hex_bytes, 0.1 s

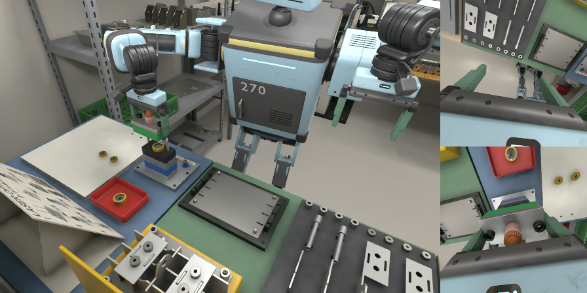R -199 443 672, 0 100 0, -86 0 51, 104. L 332 306 484, 0 100 0, -91 0 42, 110. Base. Camera 648, 2 61 79, 100 -3 0

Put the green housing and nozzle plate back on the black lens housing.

7BD80180D8008008001BE800800800800800800000800800800
